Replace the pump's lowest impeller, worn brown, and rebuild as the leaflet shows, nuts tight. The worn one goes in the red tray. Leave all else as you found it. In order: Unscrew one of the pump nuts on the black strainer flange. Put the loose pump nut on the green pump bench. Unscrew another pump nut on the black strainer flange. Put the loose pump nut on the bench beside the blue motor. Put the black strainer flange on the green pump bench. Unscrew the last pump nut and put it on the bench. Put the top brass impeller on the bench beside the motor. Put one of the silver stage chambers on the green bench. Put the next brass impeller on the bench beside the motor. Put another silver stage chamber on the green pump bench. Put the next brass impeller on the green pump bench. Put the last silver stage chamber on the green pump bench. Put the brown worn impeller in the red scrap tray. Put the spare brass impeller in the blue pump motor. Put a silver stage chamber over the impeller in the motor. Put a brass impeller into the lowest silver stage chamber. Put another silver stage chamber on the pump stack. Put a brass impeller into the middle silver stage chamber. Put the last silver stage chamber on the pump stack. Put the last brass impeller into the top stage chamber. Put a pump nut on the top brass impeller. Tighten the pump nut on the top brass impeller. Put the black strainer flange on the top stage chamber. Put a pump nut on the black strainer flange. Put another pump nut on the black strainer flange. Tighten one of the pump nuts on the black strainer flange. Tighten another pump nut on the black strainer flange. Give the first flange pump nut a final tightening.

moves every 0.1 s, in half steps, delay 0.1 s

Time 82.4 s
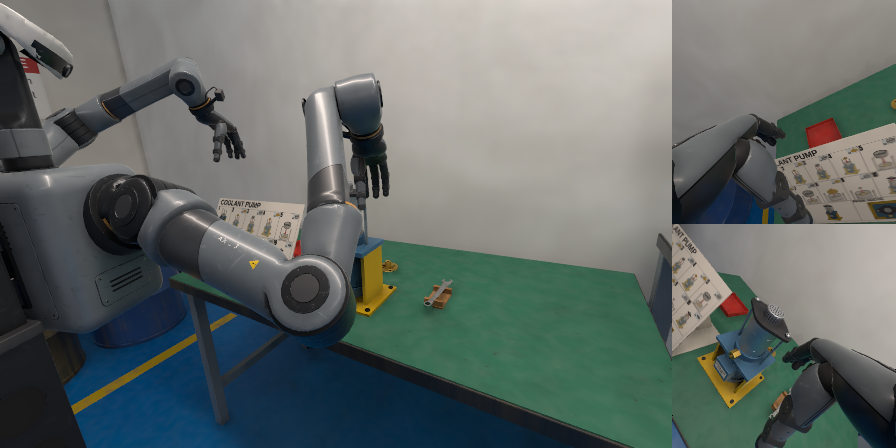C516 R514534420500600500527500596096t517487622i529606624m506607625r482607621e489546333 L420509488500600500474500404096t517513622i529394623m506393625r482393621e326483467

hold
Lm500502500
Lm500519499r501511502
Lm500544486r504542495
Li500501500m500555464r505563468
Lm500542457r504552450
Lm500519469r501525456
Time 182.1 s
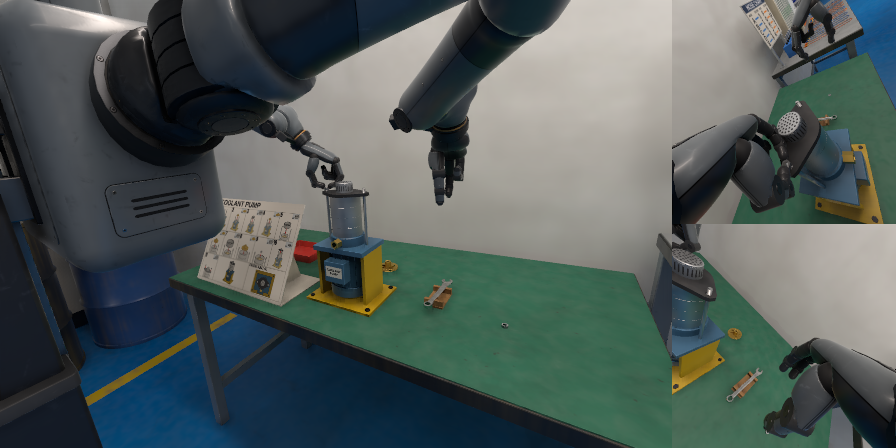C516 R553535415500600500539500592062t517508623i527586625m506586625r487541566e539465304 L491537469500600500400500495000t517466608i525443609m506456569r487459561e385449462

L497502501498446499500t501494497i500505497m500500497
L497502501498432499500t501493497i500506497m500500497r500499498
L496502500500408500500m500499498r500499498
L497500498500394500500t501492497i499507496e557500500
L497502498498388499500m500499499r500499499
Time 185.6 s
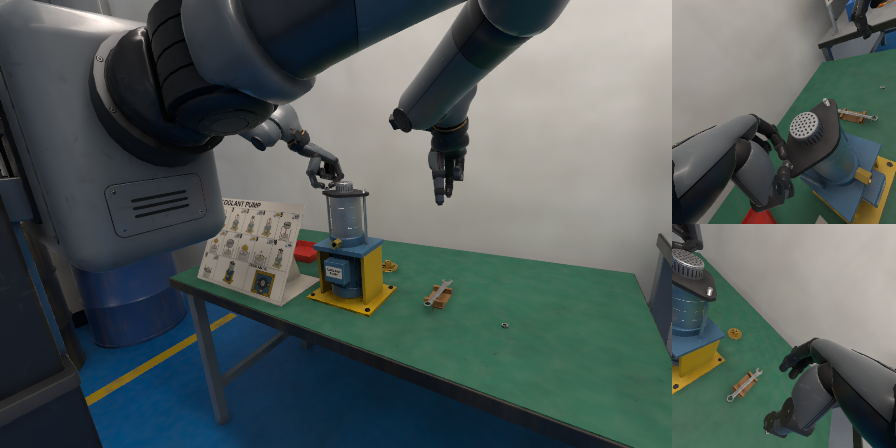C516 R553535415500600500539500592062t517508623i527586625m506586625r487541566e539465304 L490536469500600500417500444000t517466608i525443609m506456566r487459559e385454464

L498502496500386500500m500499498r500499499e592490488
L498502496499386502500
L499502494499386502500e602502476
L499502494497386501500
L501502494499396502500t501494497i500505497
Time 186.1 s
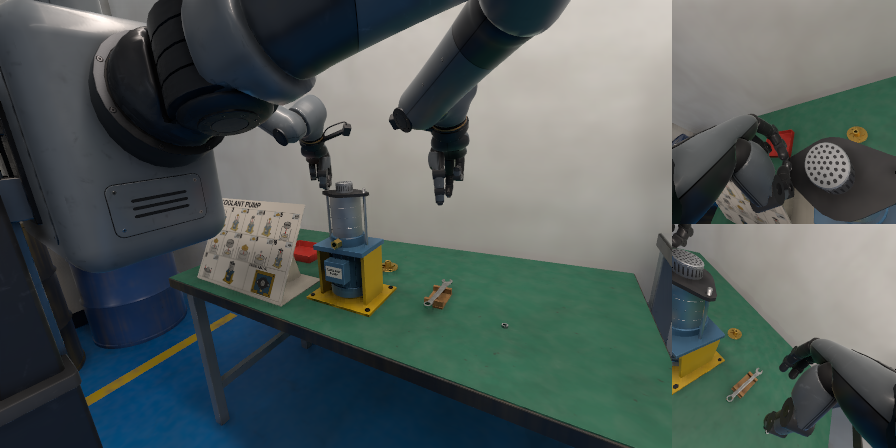C516 R553535415500600500539500592062t517508623i527586625m506586625r487541566e539465304 L489536469501600500509500400001t517466608i525443609m506455563r487458557e408453461

L500502496499436502500t500498499i500502499e551510482
L499502497499488502500t500501500i500499500
L500500500499548502500t501502500i500499500
L499500502499594502500t500503500i500498500
L498500503500614500500t500503500i500497500e410484525
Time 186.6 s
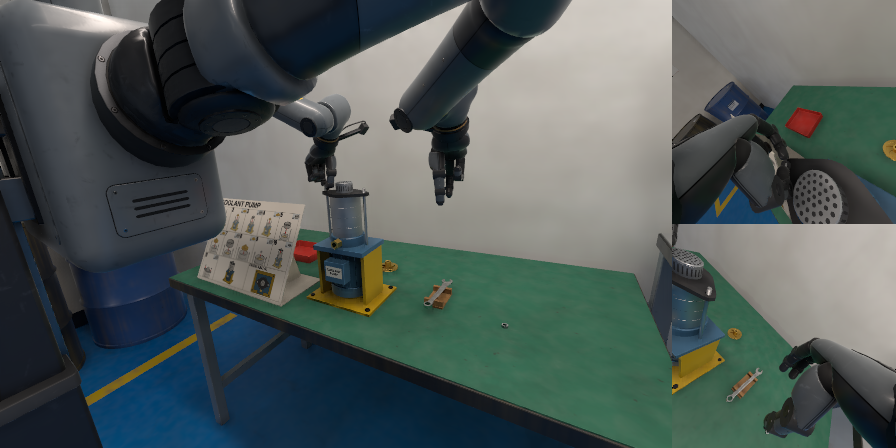C516 R553535415500600500539500592062t517508623i527586625m506586625r487541566e539465304 L490536469501600501541500409002t517467607i525442609m506455563r487458557e416455459

L498500503500616500500t500501500i500497500m500501503r500501503
L501500503500616500500m500502507r500501505e399502520
L502500501500616500500m500501508r500502506
L502500501500616500500m500500507r500501506e417506505
L502500501500610500500t501496500i500503500m500499506r500501505
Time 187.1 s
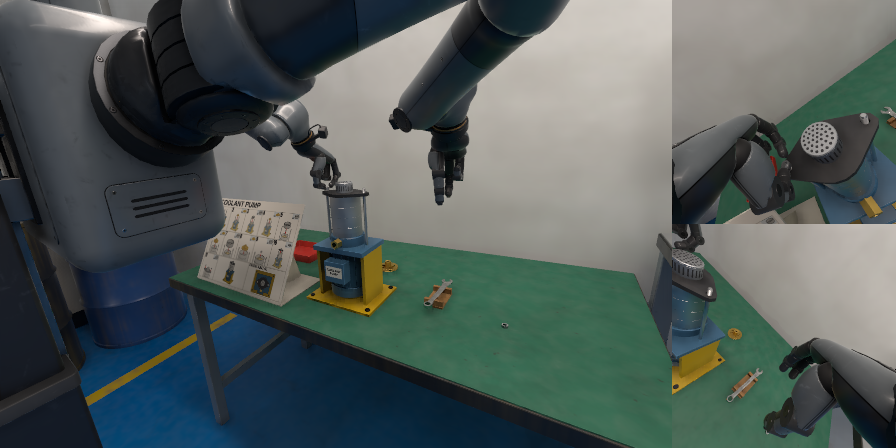C516 R553535415500600500539500592062t517508623i527586625m506586625r487541566e539465304 L490536469500600500440500420004t517469607i525439609m506457569r487459562e391454464

L503498502499588497500t501495500i500505500e473480490
L503498502499566497500i499505500m500500502
L504498500500556500500t500501500i500501499
L503500499500552500500t500498498i500503497m500500499r500500499
L502498501501536498500t501496498i500504497m500500497r500500497
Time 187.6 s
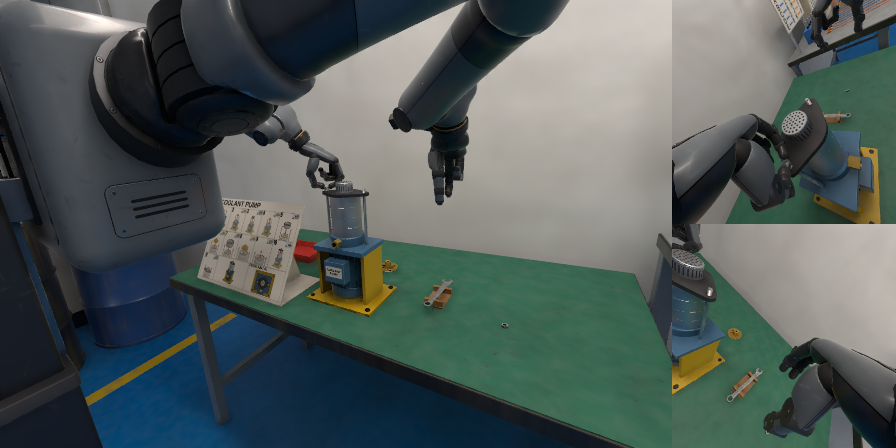C516 R553535415500600500539500592062t517508623i527586625m506586625r487541566e539465304 L490537469500600500401500485001t517466608i525442610m506456575r487460567e385449462

L502500501500516500500t501497499i500503499
L499500502t501496499i500503499m500500497r500500497
L500500500500500500500t500495498i499504498m500500497r500500497
Lt500494498i499505498m500500497
Lt501493497i500506497m500500497r500499497
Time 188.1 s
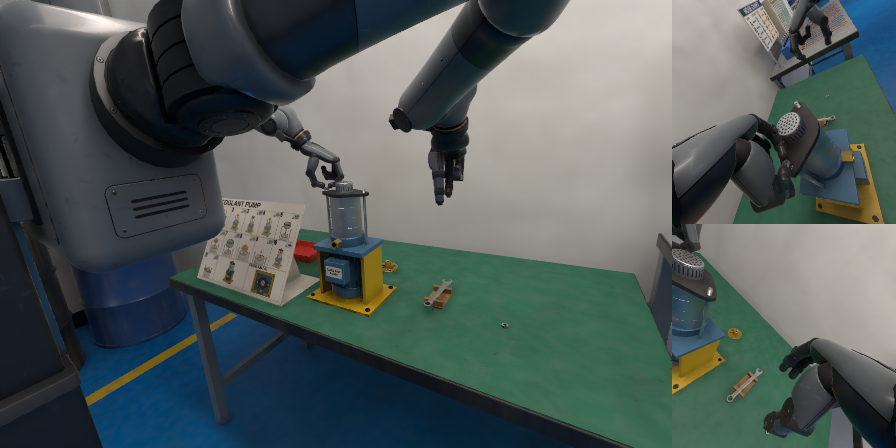C516 R553535415500600500539500592062t517508623i527586625m506586625r487541566e539465304 L491536469500600500400500502001t518467608i525443608m506456571r487460563e385450462

Lm500500497
L499502502500484500500t501492496i499507496m500500497r500499498e498498499
L497502501499462502500m500500497r500499498e488510504
L497502501499450502500e484526511
L496502502500446500500m500499498r500499498
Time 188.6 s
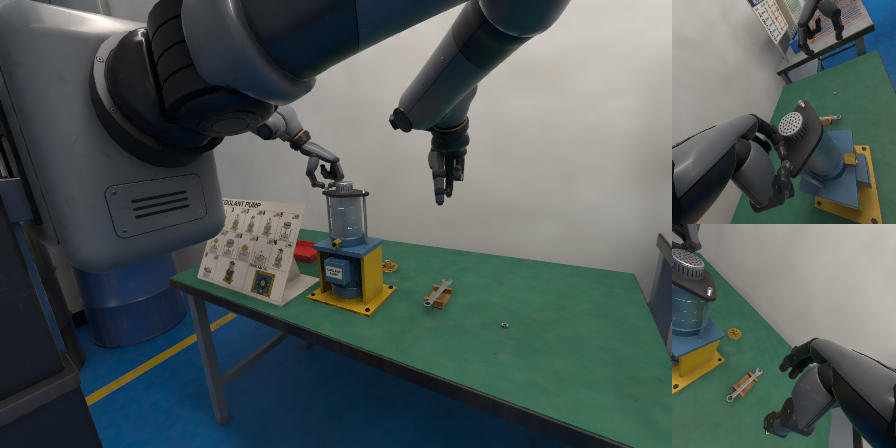C516 R553535414500600500539500592062t517508623i527586625m506586625r487541566e539465304 L491536469500600500401500488000t517466608i525443609m506456566r487459559e384450463

L496502502499436497500
L496502500499414497500
L496502500498394499500e551502501
L497502498500386500500
L498502496500384500500e596494489
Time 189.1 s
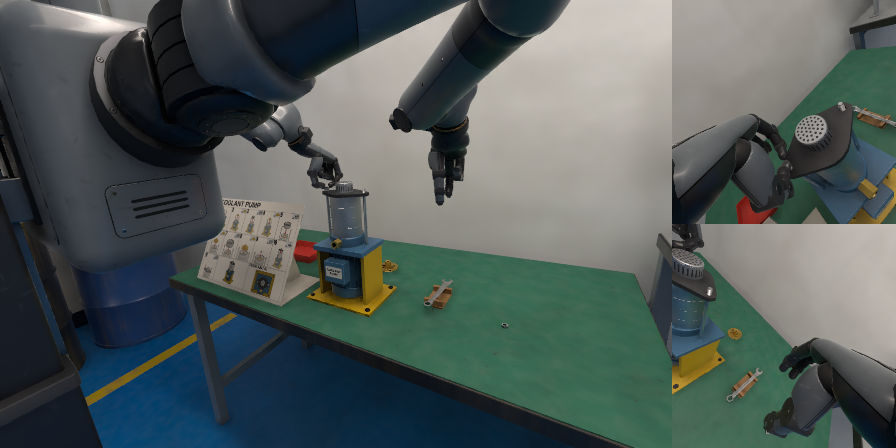C516 R553535415500600500539500592062t517508623i527586625m506586625r487541566e539466304 L490536469501600499433500426001t517466608i525443609m506455564r487458557e388455465

L498502496500384500500
L498502496500386500500e602502476
L499502494499384502500
L499500494499402502500t501495498i499505498m500500499
L500502496499446502500t500499500i500501500m500500499
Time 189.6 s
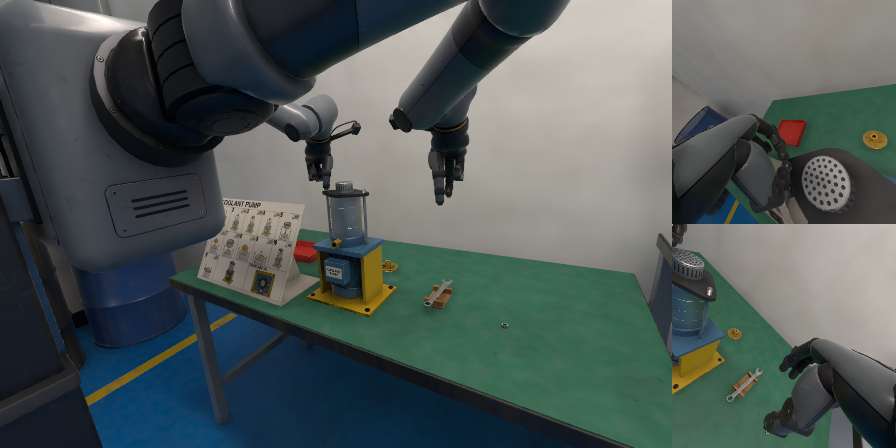C516 R553535415500600500539500592062t517508623i527586625m506586625r487541566e539465304 L489536469501600500534500406001t517466607i525443609m506455564r487458557e413455460

L499502497500500500500t500501500i500499500m500500501
L497500501500558500500t500502500i500498500m500500501e460484511
L498500503502598501500t500503500i500497500
L501500503502614501500t500503500i500498500e408486523
L501500503500618500500t500501500i500498500m500501504r500501503
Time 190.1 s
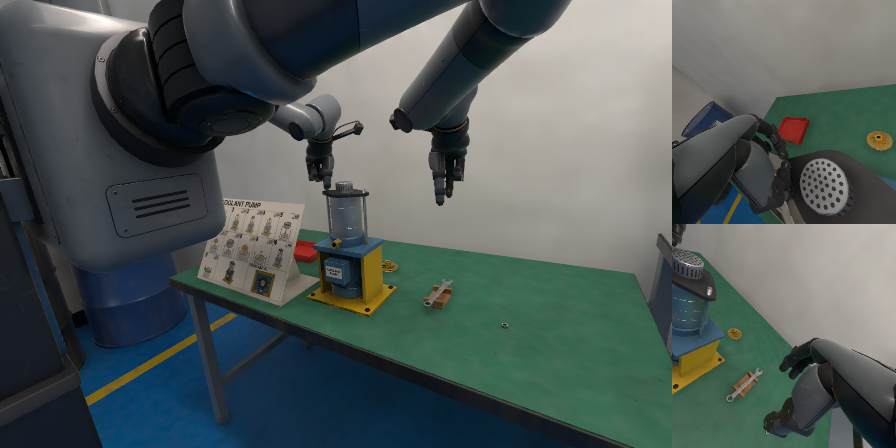C516 R553535415500600500539500592062t517508623i527586625m506586625r487541566e539465304 L490536469500600500518500402003t516468607i525441609m506455565r487458557e410455461

L501500503500616500500t501500500m500500506r500502506e397502519
L501500503500616500500m500500506r500502506
L502500501500614500500m500500505r500501506e422504504
L503500502501604498500t500495500i499504500m500501505r500500504e448492496
L503498502499584497500i499505500r500500503
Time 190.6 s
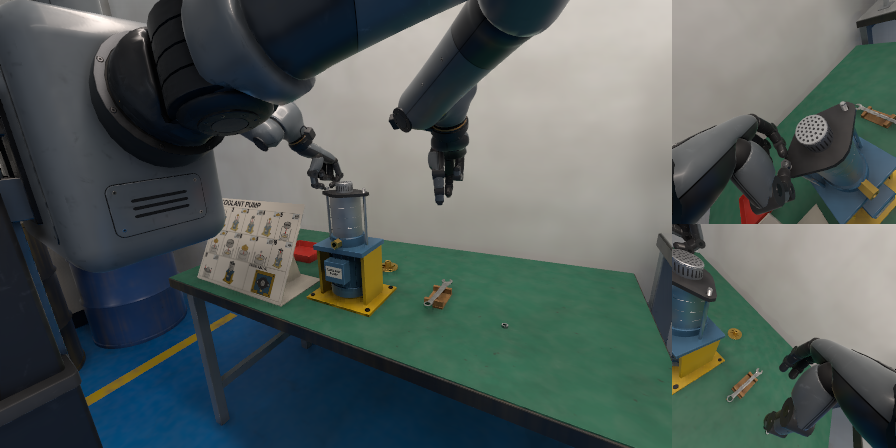C516 R553535415500600500539500592062t517508623i527586625m506586625r487541566e539465304 L490537469499600500421499438005t517469607i525439609m506455571r487460564e386455465

L503498502498564499500i499505500e497476489
L503498502498556499500t501500500i500501499
L503498502500550500500t501497498i500504497m500500498r500500499
L502500501501530498500t501496497i500505496m500500497r500500497
Lt501497498i500502498
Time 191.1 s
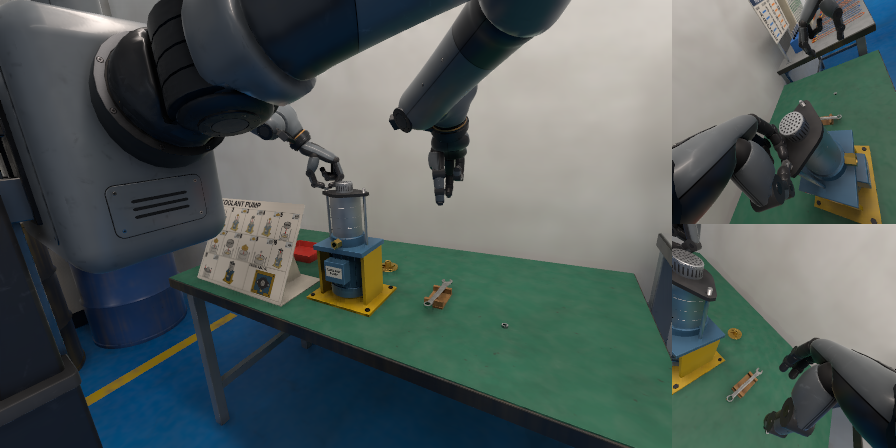C516 R553535415500600500539500592062t517508623i527586625m506586625r487541566e539466304 L491536469500600500400500496000t517466608i525443609m506456575r487460566e385450463

L500500500500498500500t501496498i500502499m500500497r500500497
L500500500499492502500t501494498i500504498m500500497r500500497e496504502
L499500502499474502500i500505498m500500497r500500497e492506502
L497500501500456500500t501493498m500500497r500500497
L497500501500446500500t501493497i500506497m500500497
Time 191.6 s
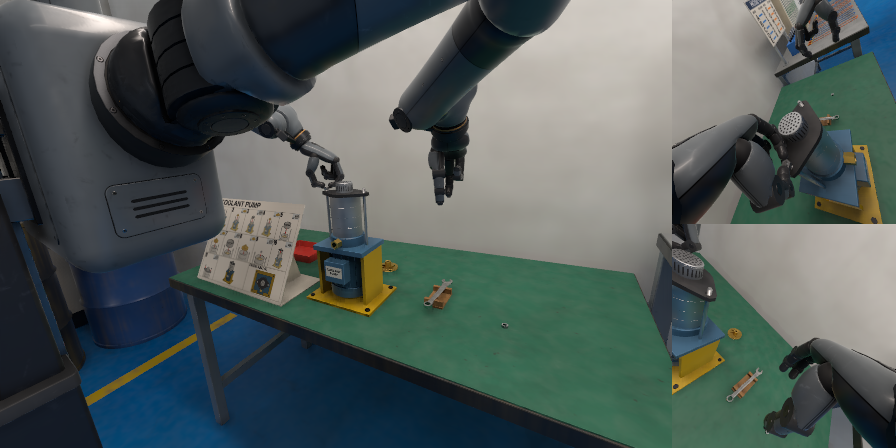C516 R553535415500600500539500592062t517508623i527586625m506586625r487541566e539466304 L491536469500600500400500492000t517466607i525443608m506456570r487460562e384451463

L497500501500442500500t501492497i499507497m500500497r500499498
L498502499500422500500t501492496m500500497r500499498
L497502498498400499500
L497502498499388497500e567496499
L498502496500386500500m500499498r500499499
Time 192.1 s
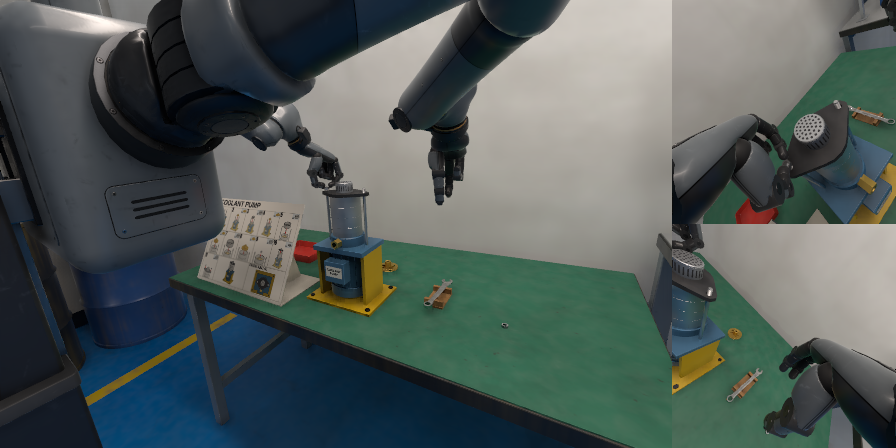C516 R553535415500600500539500592062t517508623i527586625m506586625r487541566e538466304 L490536469500600500428500431000t517466608i525443609m506456565r487459558e387454464

L498502496500386500500e600492482
L499502494499386502500
L500502496499386502500r500499499
L500502496497392501500t501493497i499506497e587516473
L500502496499428502500t501498499i500502499
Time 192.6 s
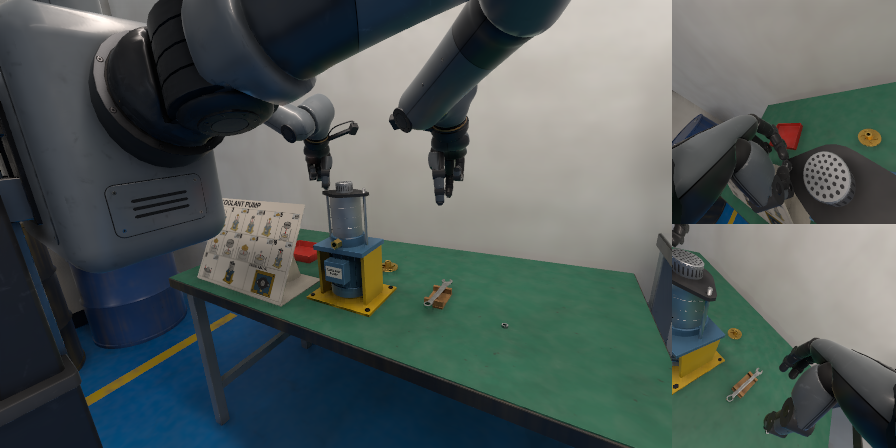C516 R553535415500600500539500592062t517508623i527586625m506586625r487541566e539465304 L489536469501600501526500403000t516466608i525443609m506455563r487458557e412454460

L500502496499476502500t500501500i500499500r500501501
L500502500499536502500i500499500
L499500502499588502500t500503500i500498500
L498500503500612500500t500503500i500497500e413482524
L498500503500616500500
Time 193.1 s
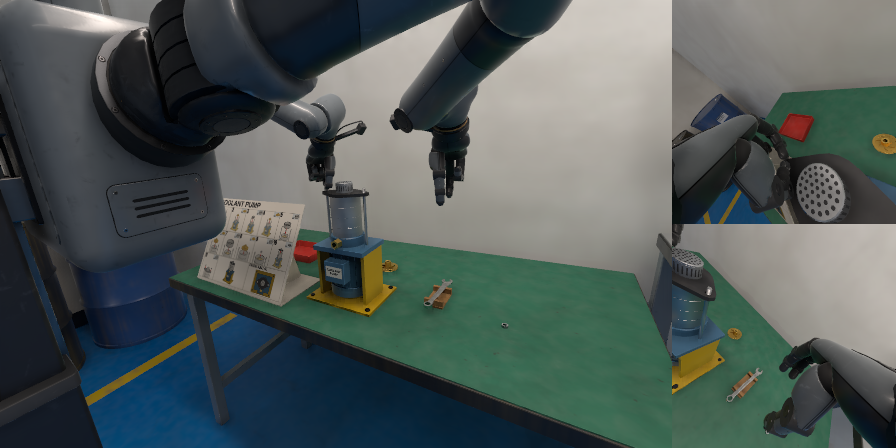C516 R553535415500600500539500592062t517508623i527586625m506586625r487541566e539465304 L490536469500600500526500404002t516467607i525442609m506455563r487458558e412454460

L499500502500616500500t501501500m500501505r500501503e399500520
L501500503500616500500t501500500m500500506r500501505
L503500502500616500500m500500506r500501506e413508508
L502500501500612500500t501497500i500502500m500500508r500500506
L502498501499592497500t500495500i499505500e467484492
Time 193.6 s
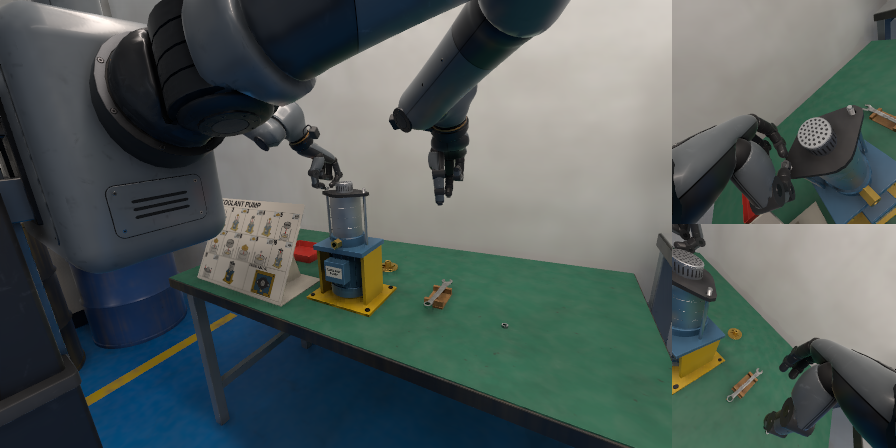C516 R553535415500600500539500592062t517508623i527586625m506586625r487541566e539466304 L490536469499600500427500432005t517469607i525439609m506456569r487460562e388454464

L502498501499570497500r500500503
L503498502500558500500t500501500
L503500502500554500500t501499499i500503498r500501500
L503500502498540499500t501496497i500505496m500500497r500500497
L500498500500520500500t501497499i500502498
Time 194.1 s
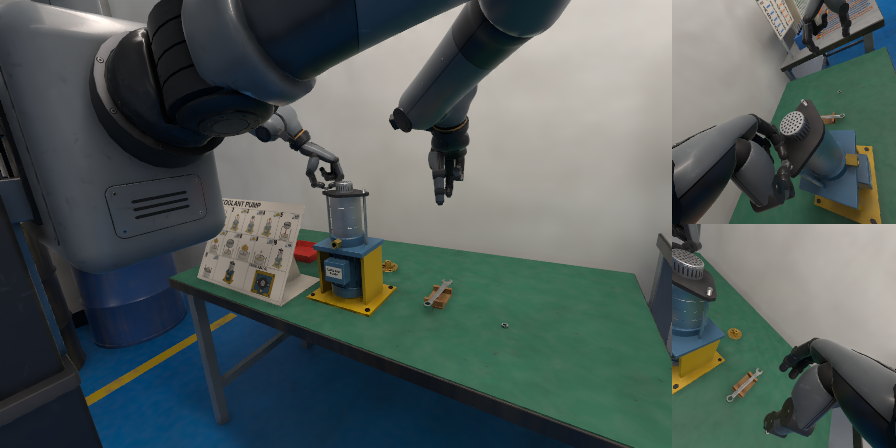C516 R553535415500600500539500592062t517508623i527586625m506586625r487541566e539466304 L491536469500600500400500493001t517467607i525443610m506456575r487460567e385449462

Lm500500497r500500497
L500500500500500500500t501495498i500504498m500500497r500500497
Lt500495498m500500497r500500497
Lt500494498i499505498m500500497
L499500502500488500500t501493497i500506497m500500497r500499498
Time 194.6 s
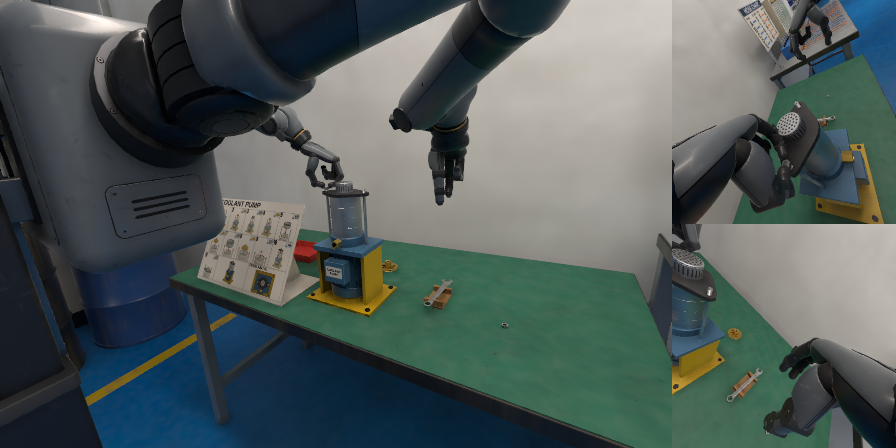C516 R553535415500600500539500592062t517508623i527586625m506586625r487541566e539466304 L491536469500600500400500502000t518466607i525443609m506456570r487460562e385450463

L499500502500466500500i500507497m500500497r500499498e494498499
L497500501500450500500t501492496i499507496
L497500501500446500500t501491496i499508496m500500498r500499498
L497502501498436499500t501490496i499509495
L496502500498414499500
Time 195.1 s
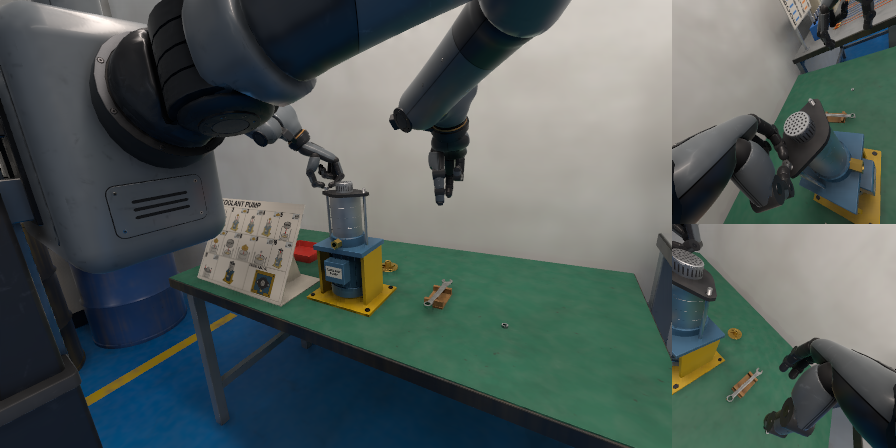C516 R553535415500600500539500592062t517508623i527586625m506586625r487541566e538466304 L490536469500600500405500470000t517466608i525443609m506456566r487459559e384451463

L497502498498398499500t502489495m500499498r500499499e548502501
L497502498498388499500
L498502496500384500500e593490486
L498502496500386500500
L499502497499386502500e602502476
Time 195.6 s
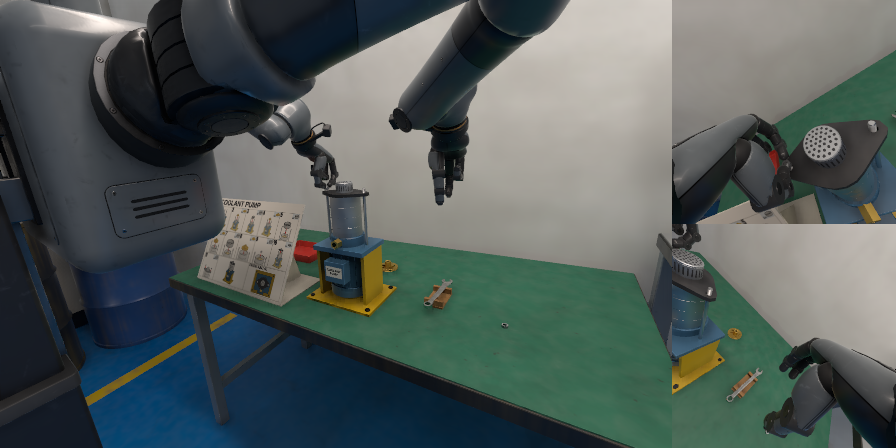C516 R553535415500600500539500592062t517508623i527586625m506586625r487541566e539466304 L490536469501600500468500405000t517466608i525443609m506455564r486457557e398452463

L500502496497384501500
L500502496497398501500t501493497i499506497r500500499
L500504496499440502500t501498499i500502499r500500499
L499506497499494502500t500501500i500499500r500500501e511498493
L500506500499554502500t500502500i500498500r500500501e467484508
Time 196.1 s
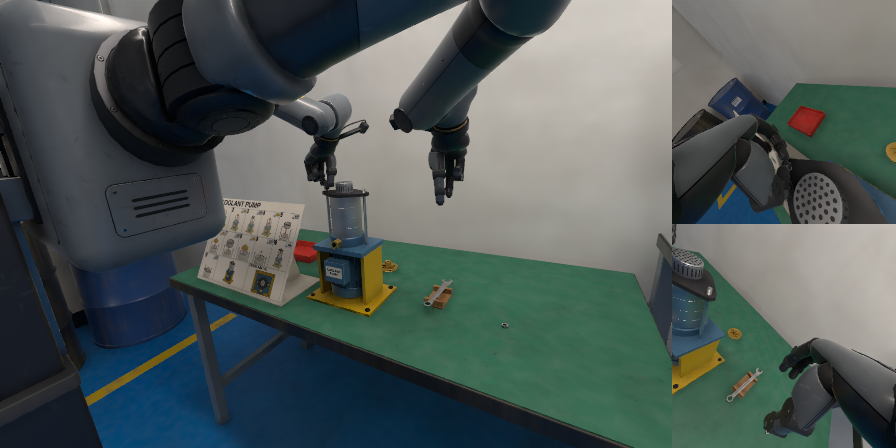C516 R553535415500600500539500592062t517508623i527586625m506586625r487541566e539465304 L489536468501600501555500416000t516466608i525443610m506455564r486457557e418455458

L499504502499598502500t500503500i500497500
L498502503499614502500t500503500i500497500e409486526
L498502503499618502500t500503500
L501502503500618500500e399502520
L502502501500616500500t500501500i500499500m500500501
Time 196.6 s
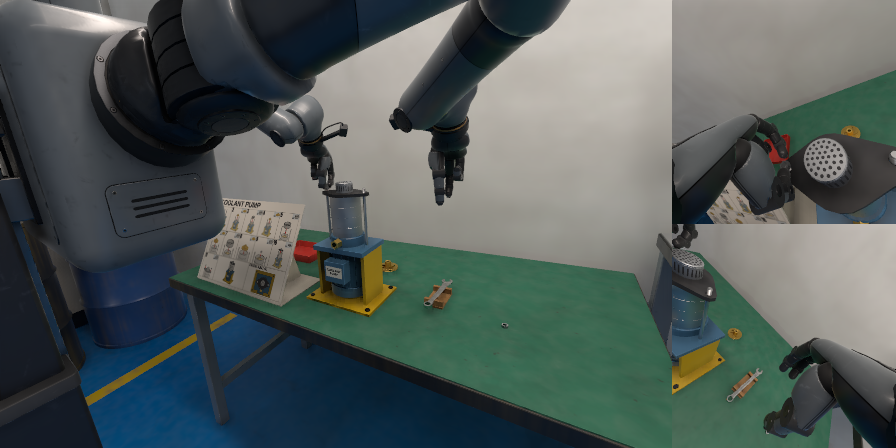C516 R553535415500600500539500592062t517508623i527586625m506586625r487541566e539465304 L490536469500600500477500403006t516469608i525439609m506455564r486457558e401452462

L503500499500614500500t501499500m500501505r500502504
L502500501500608500500t501496500i500504499m500501511r500503509e444496499
L502500501498586499500t501494500i500506499e477476488
L503498499498564499500m500500506
L503498499498554499500t500501500i500501500
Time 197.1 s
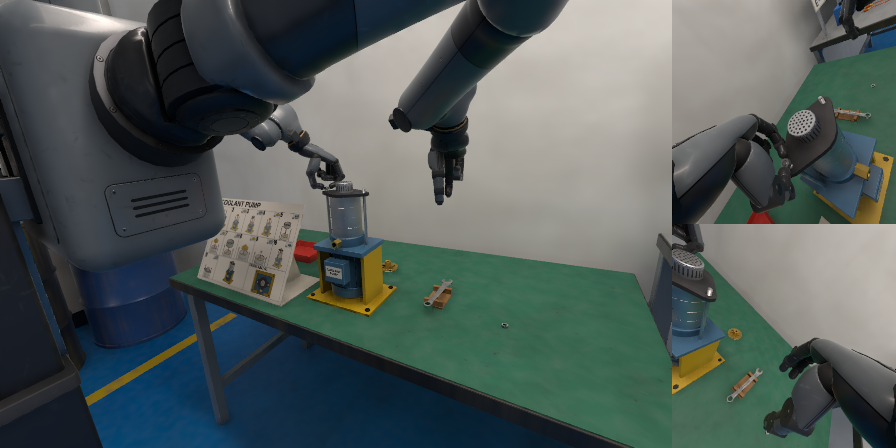C516 R553535415500600500539500592062t517508623i527586625m506586625r487541566e539465304 L490537469499600500406500465002t517467608i525441609m506456573r487460565e385451463

L503498499501552498500t501497498i500504498m500500499r500500499
L502498501501536498500t501493496i499507496m500500497r500500497
Lt501491496i499508495
L500500500t501493497i500506497m500500497r500500497
L500500500500498500500t501491497i499508496m500500497r500500497
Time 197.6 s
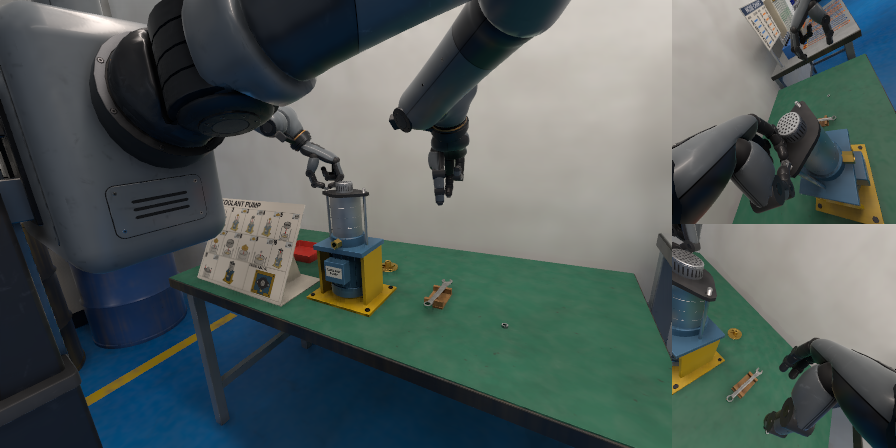C516 R553535415500600500539500592062t517508623i527586625m506586625r487541566e538466304 L491537469501600500400501501001t517467607i525443609m506456572r487460564e386449462

L500500500500496500500t501490496i499509495m500500497r500500497
L500500500500496500500m500500497r500500497
L499502502500484500500e497500501
L499502502500466500500t502489495m500500497r500499497e486516508
L497502501500452500500e479534515
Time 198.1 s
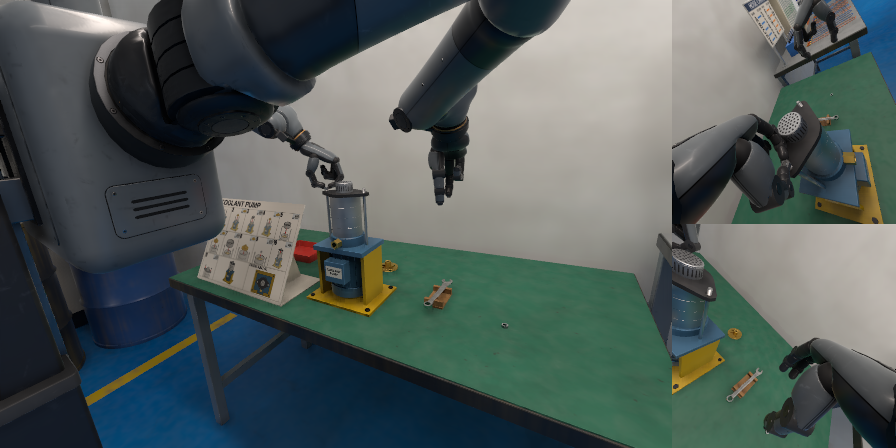C516 R553535415500600500539500592062t517508623i527586625m506586625r487541566e539465304 L491536469500600500400500494000t517466607i525443609m506456568r487460560e386448462

L497502501498448499500e479548520
L497502501498432499500i499510494m500500497r500499499
L496502500500414500500
L496500500500404500500
L497500498498402499500m500499499r500499499e565498498
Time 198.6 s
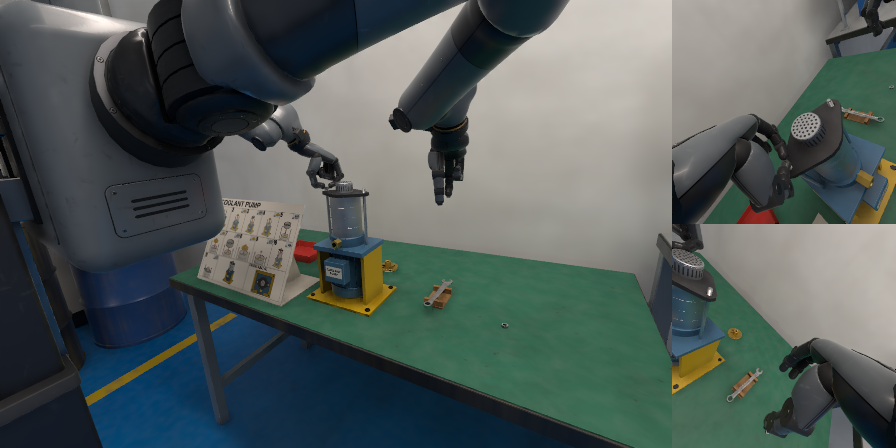C516 R553535415500600500539500592062t517508623i527586625m506586625r487541566e539465304 L490536469500600500420500440000t517466608i525443609m506456564r487458557e385457465

L497500498498402499500
L498500496500402500500e588494486
L499500494501402503500
L499500494499404502500
L499500494499430502500e561500481
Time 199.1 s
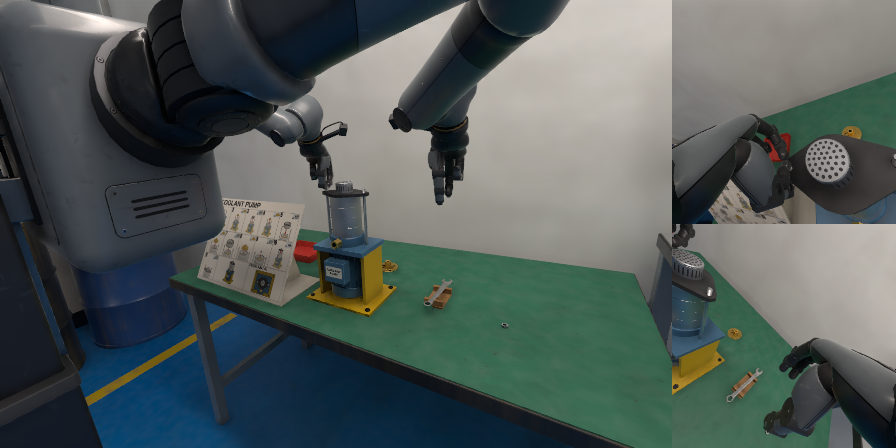C516 R553535415500600500539500592062t517508623i527586625m506586625r487541566e539465304 L489536469501600500500500400001t517466608i525443609m506455563r486457556e404456463

L499498497501464503500
L499496497501484503500e519490488
L499496497500490500500
L499494497500492500500
L499494497500494500500
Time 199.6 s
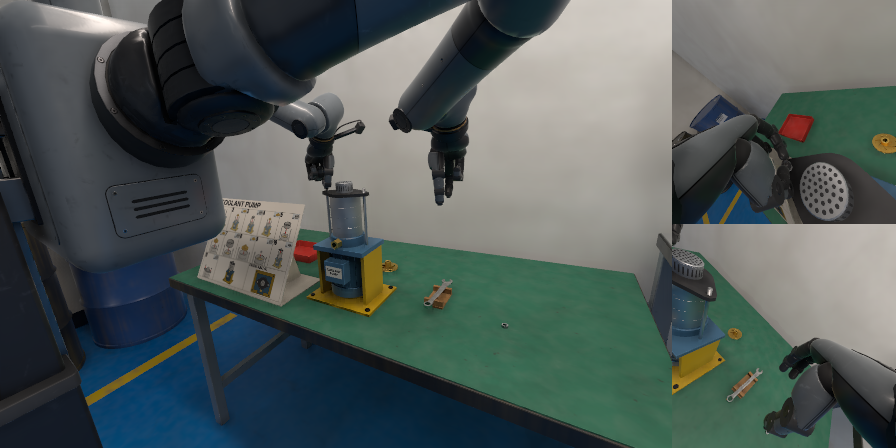C516 R553535415500600500539500592062t517508623i527586625m506586625r487541566e539466304 L489536468501600500536500407000t517466608i525443609m506455563r486457556e414456460

L500494500
L500494500
hold
hold
hold
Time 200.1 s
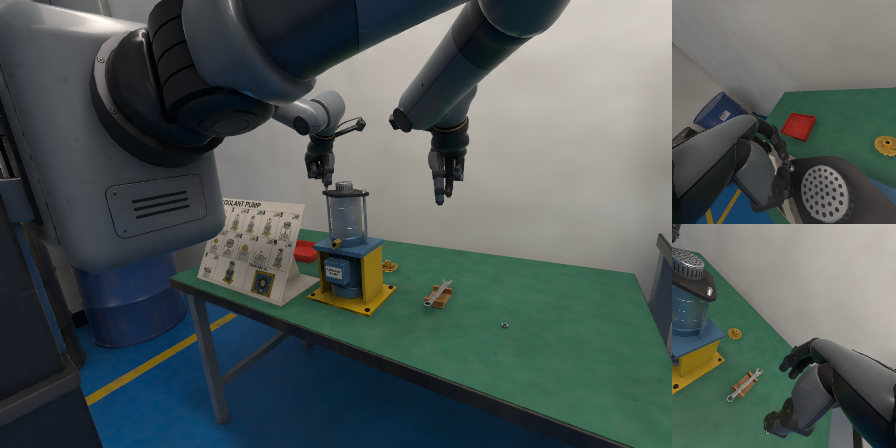C516 R553535415500600500539500592062t517508623i527586625m506586625r487541566e539466304 L489534468501600500538500408000t517466608i525443609m506455563r486457556e414455460

L500490500
L498478499t502491496i499509495
L498470499
L498468499
L502460497500506500500t502492496
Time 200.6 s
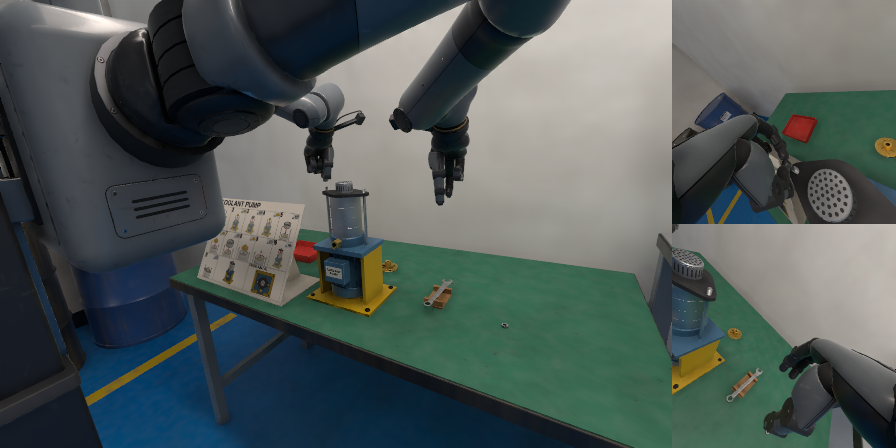C516 R553535415500600500539500592062t517508623i527586625m506586625r487541566e539466304 L489530468501600500538500408000t516466608i525443609m506455563r486457556e413454460

L509452489499514502500i499508495
L527454467499526502500e504476486
L547464442500534500500e521478480
L560486422500536500500e540492477
L567504417500536500500e552502476
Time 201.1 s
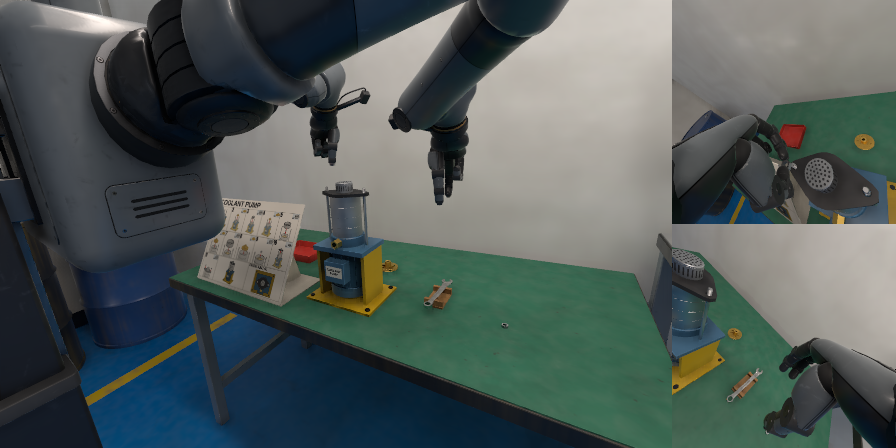C516 R553535415500600500539500592062t517508623i527586625m506586625r487541566e539465304 L497519459500600500518500402001t517466608i525443609m506455563r486457556e414448457

L569522418500538500500e555510475
L565532420501538498500
L560544424501540498500
L558554428498542499500
L552568434498542499500e542532481
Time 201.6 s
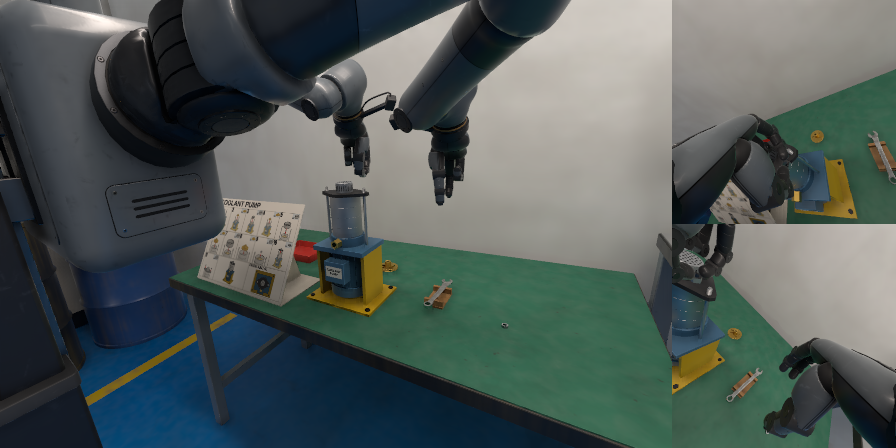C516 R553535415500600500539500592062t517508623i527586625m506586625r487541566e539465304 L515527437500600501481500402001t517466608i525443609m506455563r486457556e428452450

L547578442501542498500
L539590451501542498500
L528610454506544501500
L517626464517542503500e546556474
L511632462525542501500e549554466
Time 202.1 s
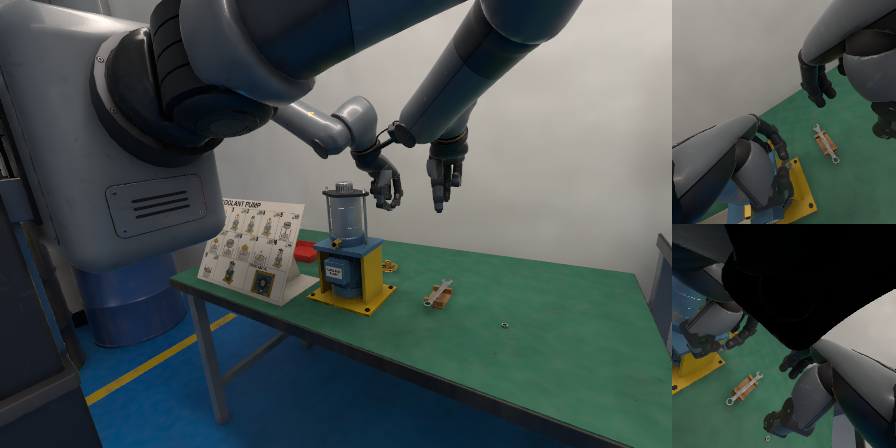C516 R552536414503600506536493593062t517508623i527586625m506586625r487541566e537466301 L526549424500600491446492416001t517466608i525443609m506455563r486457556e435464449

L516612482518536497500e531556479
L510612487510534499500e518562490
L505610496506532499500e511566497
L499610502504530498500e508570495
L494612510501522498500
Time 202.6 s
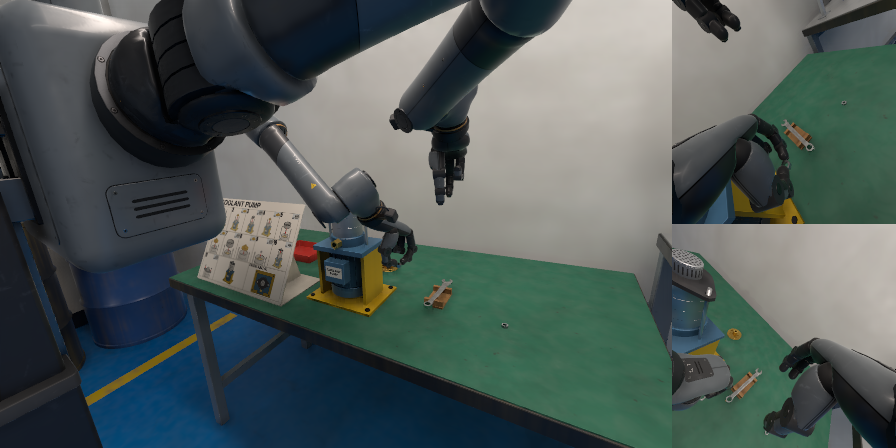C516 R553534415500600500539500592062t517508623i527586625m506586625r487541566e538465304 L530579420499600500422499438000t517466608i525443609m506455563r486457556e443480445

L490612517501514498500e482592506
L486606522501508498500e476594504
L485598521e476590497
L488578516e479578492
L492556509
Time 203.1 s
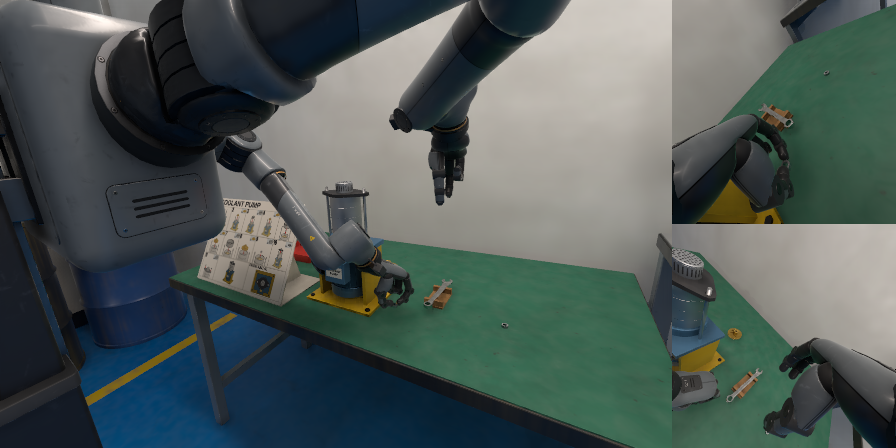C516 R553535415500600500539500592062t517508623i527586625m506586625r487541566e539465304 L527607423500600500416500446000t517466608i525443609m506455563r486457556e441503444

L498530503
hold
hold
hold
hold
L499500502
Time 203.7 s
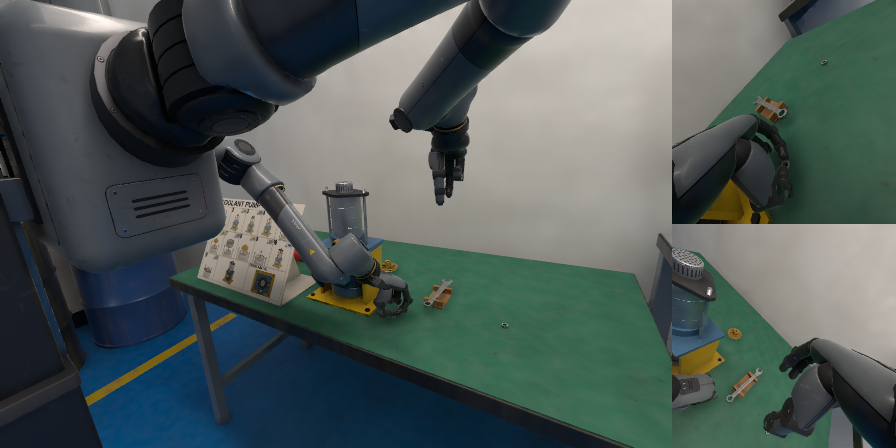C516 R553535415500600500539500592062t517508623i527586625m506586625r487541566e539465304 L527612424500600501416501446001t517466608i525443609m506455563r486457556e439510442

L499500502
L499500502
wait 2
Le489516503
Le471542506
L498502499e458560503
L497502501e455566496
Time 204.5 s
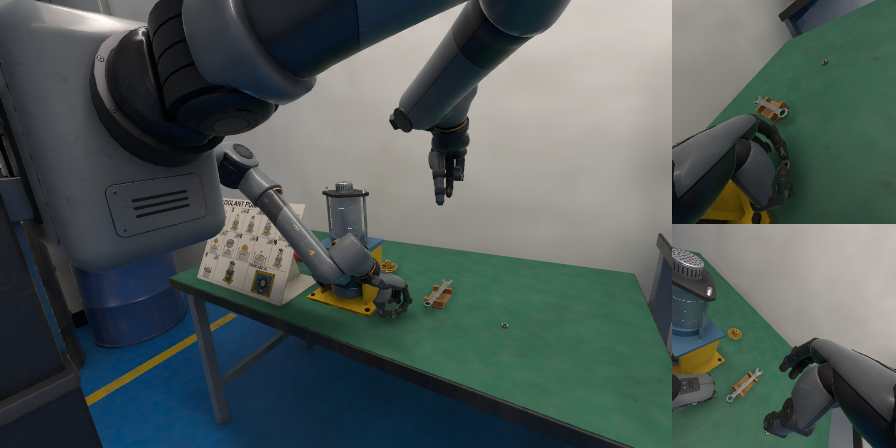C516 R553535415500600500539500592062t517508623i527586625m506586625r487541566e539465304 L527612424500600500416501446001t517466608i525443609m506455563r486457556e436514443

Le455566489
Le459566479
L500502500500500500500e462564470
L498502499e465562462
Le468558457
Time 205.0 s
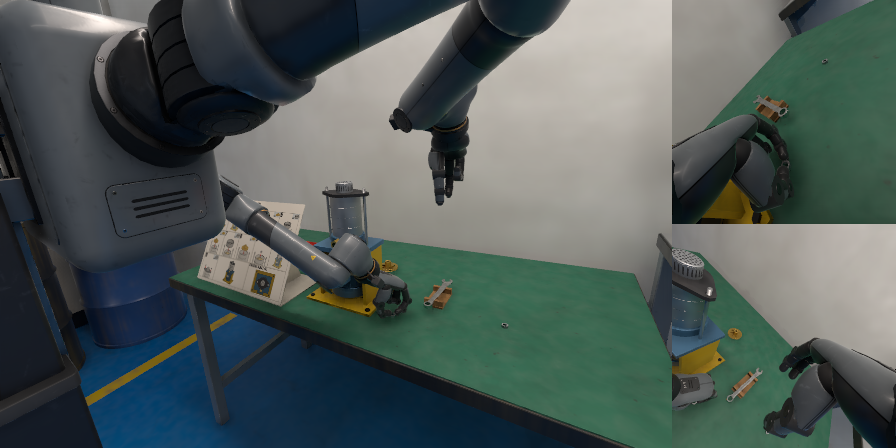C516 R553535415500600500539500592062t517508623i527586625m506586625r487541566e539465304 L527612424500600500416500446001t517466608i525443609m506455563r486457556e425532439

Le472554450
L498502499e479544450
Le488524469
hold
hold
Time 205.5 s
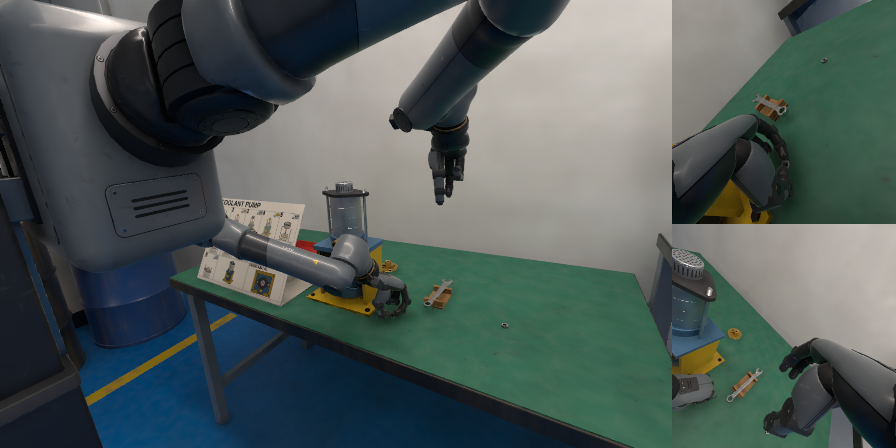C516 R553535415500600500539500592062t517508623i527586625m506586625r487541566e539465304 L526612424500600500416500446001t517466608i525443609m506455563r486457556e418544427

L500500500
hold
L500500500
L500504500
L500506500
L500506500
